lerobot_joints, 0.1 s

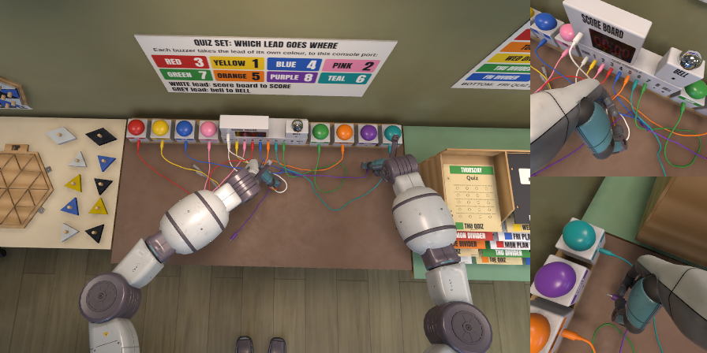R joints 98 37 -93 49 84 -67 114, 936 -392 45, 23 55 -80, -5 -81 -58, 0, tips 24 44 133, 27 68 136, 9 56 78. L joints 96 24 -88 73 69 -60 108, 876 -37 96, -7 -66 -75, -66 -53 53, 10, tips 24 -36 133, 26 -80 135, 9 -55 93. Torso joints 492. Base. Camera 627 -4 1236, 22 0 -98, 2 -100 1
{"right_j1.pos": 97.9, "right_j2.pos": 37.3, "right_j3.pos": -92.8, "right_j4.pos": 49.3, "right_j5.pos": 83.9, "right_j6.pos": -66.7, "right_j7.pos": 114.4, "right_grip.pos": 0, "right_thumb_x.pos": 24.1, "right_thumb_y.pos": 43.5, "right_thumb_z.pos": 133.0, "right_index_x.pos": 27.4, "right_index_y.pos": 67.7, "right_index_z.pos": 136.0, "right_middle_x.pos": 8.9, "right_middle_y.pos": 56.4, "right_middle_z.pos": 77.9, "left_j1.pos": 96.0, "left_j2.pos": 23.9, "left_j3.pos": -87.5, "left_j4.pos": 73.4, "left_j5.pos": 69.0, "left_j6.pos": -60.1, "left_j7.pos": 108.0, "left_grip.pos": 9, "left_thumb_x.pos": 24.3, "left_thumb_y.pos": -36.4, "left_thumb_z.pos": 133.0, "left_index_x.pos": 26.0, "left_index_y.pos": -79.8, "left_index_z.pos": 135.2, "left_middle_x.pos": 8.8, "left_middle_y.pos": -54.6, "left_middle_z.pos": 92.6, "t1.pos": 492.3, "forward.pos": 0.0, "left.pos": 0.0, "turn_left.pos": 0.0}

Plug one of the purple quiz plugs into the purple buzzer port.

{"right_j1.pos": 97.8, "right_j2.pos": 37.1, "right_j3.pos": -92.7, "right_j4.pos": 49.0, "right_j5.pos": 83.9, "right_j6.pos": -66.7, "right_j7.pos": 114.2, "right_grip.pos": 0, "right_thumb_x.pos": 25.4, "right_thumb_y.pos": 52.5, "right_thumb_z.pos": 128.3, "right_index_x.pos": 29.1, "right_index_y.pos": 57.7, "right_index_z.pos": 130.0, "right_middle_x.pos": 8.9, "right_middle_y.pos": 56.5, "right_middle_z.pos": 78.0, "left_j1.pos": 95.9, "left_j2.pos": 23.8, "left_j3.pos": -87.5, "left_j4.pos": 73.3, "left_j5.pos": 69.0, "left_j6.pos": -60.0, "left_j7.pos": 107.9, "left_grip.pos": 9, "left_thumb_x.pos": 24.0, "left_thumb_y.pos": -35.6, "left_thumb_z.pos": 133.0, "left_index_x.pos": 25.5, "left_index_y.pos": -80.0, "left_index_z.pos": 135.7, "left_middle_x.pos": 8.8, "left_middle_y.pos": -54.6, "left_middle_z.pos": 92.7, "t1.pos": 492.4, "forward.pos": 0.1, "left.pos": 0.1, "turn_left.pos": 0.0}
